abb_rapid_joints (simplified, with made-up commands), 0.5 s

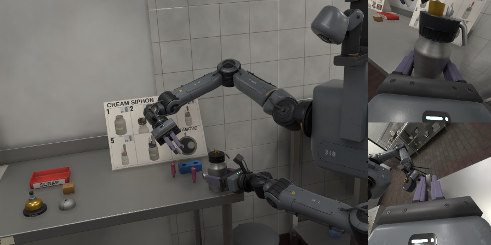R joints 31 116 -54 94 -9 84 -88, 353 -517 1008, 25 88 -40, 77 -43 -47, 14. L joints 66 -10 -98 92 0 -15 -113, 272 -406 900, -2 -99 -14, -100 2 0, 70. Torso joints 255. Base. Camera 1165 421 1504, -64 -70 -31, -72 69 -8
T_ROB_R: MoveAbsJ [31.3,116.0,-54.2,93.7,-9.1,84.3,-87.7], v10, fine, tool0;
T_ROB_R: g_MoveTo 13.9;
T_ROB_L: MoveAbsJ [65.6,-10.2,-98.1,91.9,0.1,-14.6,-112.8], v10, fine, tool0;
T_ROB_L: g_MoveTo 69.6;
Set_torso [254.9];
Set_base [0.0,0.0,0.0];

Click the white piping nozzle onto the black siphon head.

T_ROB_R: MoveAbsJ [70.7,120.0,-87.9,107.5,2.1,85.5,-96.8], v400, fine, tool0;
T_ROB_R: g_MoveTo 0.2;
T_ROB_L: MoveAbsJ [65.7,-10.4,-98.1,91.8,0.0,-14.7,-112.8], v10, fine, tool0;
T_ROB_L: g_MoveTo 59.9;
